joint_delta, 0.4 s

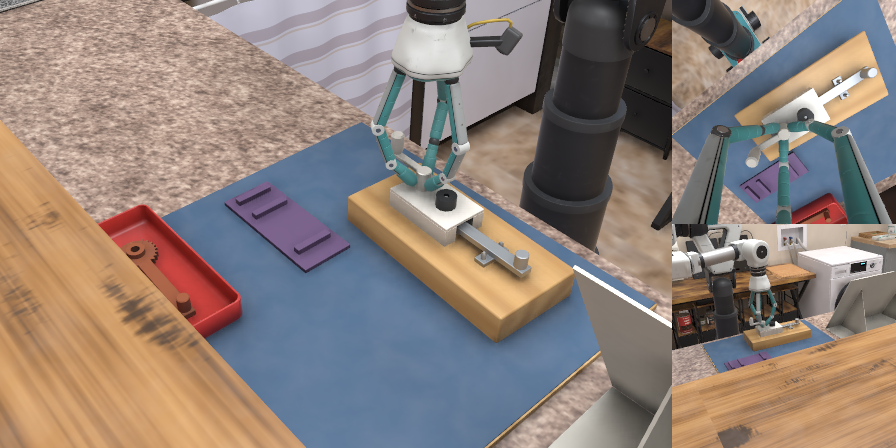R joints 75 23 -90 126 74 -93 77, 396 47 93, 2 2 -100, 90 44 2, 11, tips 0 -13 198, 11 6 198, -10 5 198. Torso joints 488. Camera 926 555 636, -47 -60 -64, -78 63 -1

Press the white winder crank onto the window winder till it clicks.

R492499490493490505498512t500522492i470483486m529485487
